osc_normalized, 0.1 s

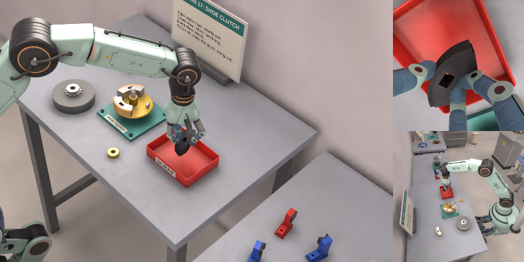R 533 -152 84, 0 1 -100, -75 67 0, 13, tips 0 -34 145, 4 2 147, -5 2 146. Base. Camera 37 -1048 1155, 37 60 -71, 88 -46 6

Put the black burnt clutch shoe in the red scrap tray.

[0.001, -0.001, -0.007, 0.000, 0.000, 0.000, 0.34, 0.000, 0.000, 0.000, 0.000, 0.000, 0.000, 0.000, 0.000, 0.000, 0.000, 0.000, 0.000]
